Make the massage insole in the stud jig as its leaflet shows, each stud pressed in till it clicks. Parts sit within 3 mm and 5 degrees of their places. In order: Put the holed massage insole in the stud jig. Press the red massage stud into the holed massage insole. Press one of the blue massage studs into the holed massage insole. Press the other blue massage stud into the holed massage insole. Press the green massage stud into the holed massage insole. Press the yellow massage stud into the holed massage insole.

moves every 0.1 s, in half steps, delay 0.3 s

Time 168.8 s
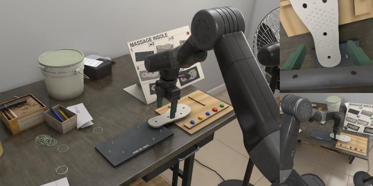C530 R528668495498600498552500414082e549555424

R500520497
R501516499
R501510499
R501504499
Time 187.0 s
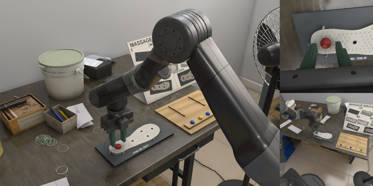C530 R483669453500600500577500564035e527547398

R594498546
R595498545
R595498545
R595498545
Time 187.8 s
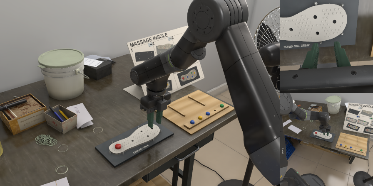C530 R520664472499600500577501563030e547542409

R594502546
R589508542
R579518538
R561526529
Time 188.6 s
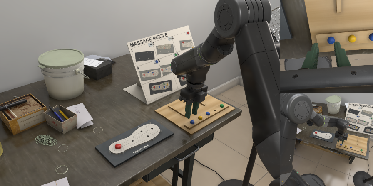C530 R556669490499600500577501563030e562547422

hold
hold
hold
R499500499
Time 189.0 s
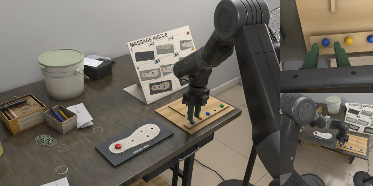C530 R556671490500600500577500563030e562548423

hold
R499498499
R499498499
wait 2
R500510497
R500522497
R499524499
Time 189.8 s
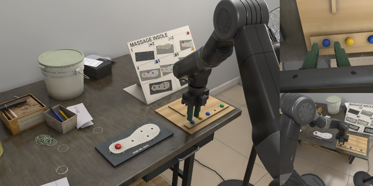C530 R556671490500600500577500563030e562548423

R499516499
R500508497
hold
hold
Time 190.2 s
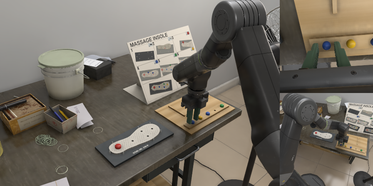C530 R556675490500600500577500563030e561551425

R500498500500500500470
hold
hold
hold
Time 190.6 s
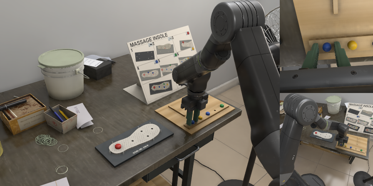C530 R556676490500600500577500563030e561551425

hold
R501488499
R500476497
R496458496
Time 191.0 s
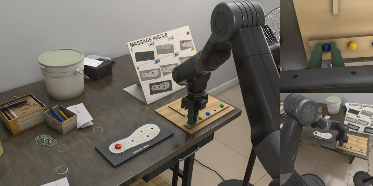C530 R556676490500600500577500563016e561551425

R486446492
R458448480
R431462466
R414480458
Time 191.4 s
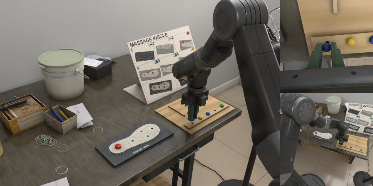C530 R554668489500600500577500563016e562547421

R408492455
R405498455
R403498454
R405500453
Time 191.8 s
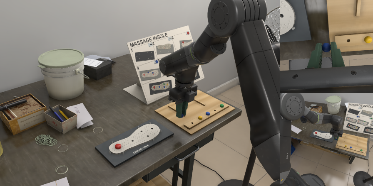C530 R537663481500600500577500563016e554543414

R406500454
R406500457
R408502455
R414508458
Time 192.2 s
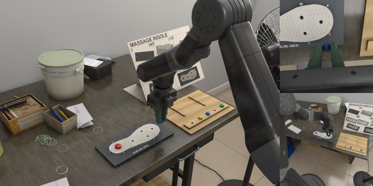C530 R516663472500600500577500563016e544543408

R425514463
R450522475
R474528487
R491518495
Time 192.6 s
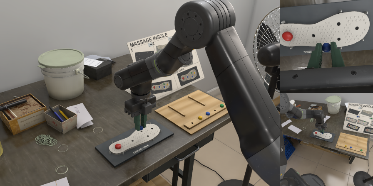C530 R498665463500600500577500563016e534546403

hold
hold
hold
R503498500
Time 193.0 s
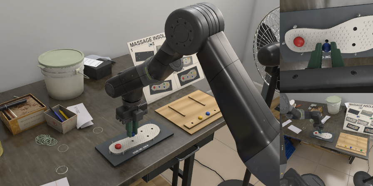C530 R494669461500600500577500563016e531548403

hold
R503498500
R504498501
hold
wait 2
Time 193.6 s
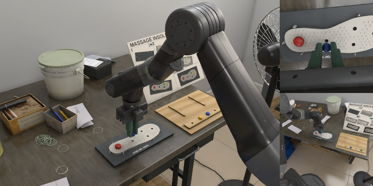C530 R494669461500600500577500563016e531548403

R501512499
R501524499
R500524500
R500516500
R501512499
